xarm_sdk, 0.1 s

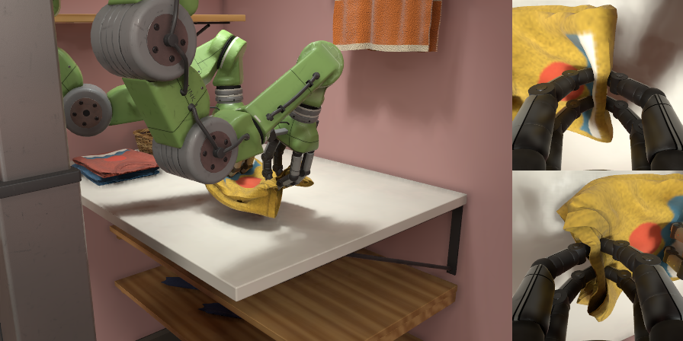R 374 -89 887, -1 37 -93, -3 93 37, 0, tips 18 -9 148, 18 7 148, -18 13 147, -18 -6 148. L 364 45 886, 0 -5 -100, -4 100 -5, 2, tips 18 8 146, 18 -9 146, -18 -9 145, -18 10 147. Base. Camera -351 -797 1193, 66 70 -27, 73 -68 -1
right.set_servo_cartesian([374.1, -89.1, 887.0, 158.2, 0.1, -178.0])
right.set_gripper_position(0)
right.move_thumb(18.2, -8.6, 147.5)
right.move_index(18.4, 7.2, 147.8)
right.move_middle(-18.4, 12.8, 146.9)
right.move_ring(-18.4, -6.1, 147.9)
left.set_servo_cartesian([364.5, 45.5, 885.7, -176.9, 0.1, -177.8])
left.set_gripper_position(10)
left.move_thumb(18.3, 8.3, 146.4)
left.move_index(18.4, -9.2, 145.6)
left.move_middle(-18.4, -9.4, 145.3)
left.move_ring(-18.4, 10.0, 146.7)
base.move(0.0, 0.0, 0.0)

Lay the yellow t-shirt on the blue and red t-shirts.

right.set_servo_cartesian([368.8, -70.6, 889.3, 158.7, 0.1, -178.5])
right.set_gripper_position(3)
right.move_thumb(18.2, 18.1, 131.3)
right.move_index(18.4, -31.8, 121.4)
right.move_middle(-18.4, -25.3, 124.0)
right.move_ring(-18.4, 31.8, 121.3)
left.set_servo_cartesian([360.9, 64.8, 885.2, -177.0, 0.0, -178.2])
left.set_gripper_position(0)
left.move_thumb(18.2, -16.2, 132.1)
left.move_index(18.4, 23.7, 125.6)
left.move_middle(-18.4, 23.6, 124.6)
left.move_ring(-18.4, -25.0, 124.7)
